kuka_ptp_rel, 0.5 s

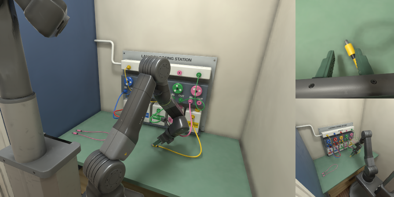R joints 23 43 90 47 60 -123, 506 -81 52, 19 61 -77, 95 -31 -1, 38. Torso joints 416. Base. Camera -345 -300 663, 89 31 -35, 34 -94 4

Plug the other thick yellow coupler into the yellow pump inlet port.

PTP_REL {A1 -0.95, A2 1.12, A3 -1.69, A4 -0.37, A5 -0.36, A6 1.25}
